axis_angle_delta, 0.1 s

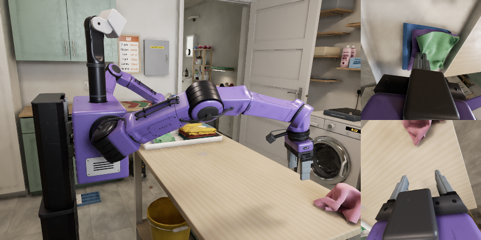R 672 -382 990, 21 1 -98, -30 -95 -7, 71. L 445 473 892, 1 -29 -96, 4 -96 29, 3. Base. Camera -8 -959 1357, 37 90 -24, 93 -37 2

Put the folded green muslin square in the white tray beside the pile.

right position: 0.0 0.0 0.0
left position: -0.1 0.9 -0.3; rotation: 1.00 -0.04 0.05 4.5; gripper: 0.0
base: 0.0 0.0 0.0
